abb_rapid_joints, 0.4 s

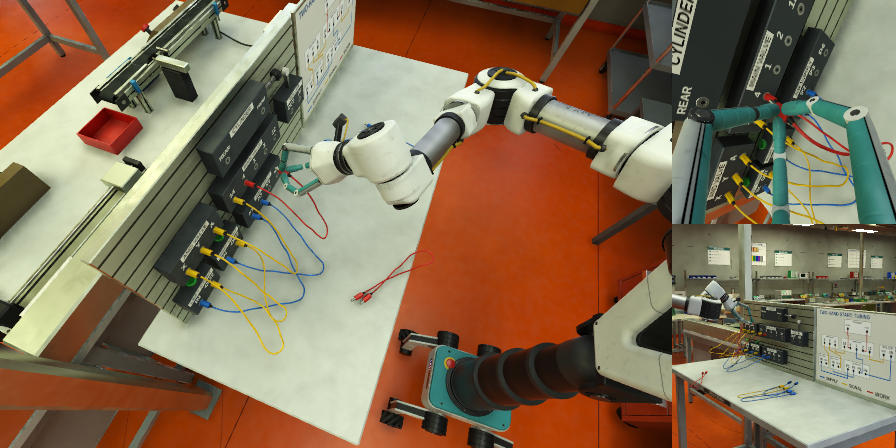R joints 73 40 -77 113 32 -90 -99, 720 -174 295, 70 -17 -69, -67 16 -72, 7, tips 0 -12 198, 9 -2 196, -9 -1 196. Torso joints 475. Base. Camera 477 242 899, 14 -47 -87, -95 -31 2
MoveAbsJ [72.8,39.9,-77.2,112.7,32.1,-90.1,-99.1], vmax, fine, tool0;
g_MoveTo 7.1;
Set_thumb [0.0,-12.1,198.2];
Set_index [8.8,-1.6,196.1];
Set_middle [-8.6,-1.2,195.9];
Set_torso [475.1];
Set_base [0.0,0.0,0.0];

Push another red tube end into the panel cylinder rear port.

MoveAbsJ [77.9,34.9,-75.4,100.9,38.8,-80.1,-112.8], vmax, fine, tool0;
g_MoveTo 10.4;
Set_thumb [0.0,-10.1,197.6];
Set_index [-11.0,-4.9,187.8];
Set_middle [11.4,-5.7,187.4];
Set_base [0.1,0.0,0.0];
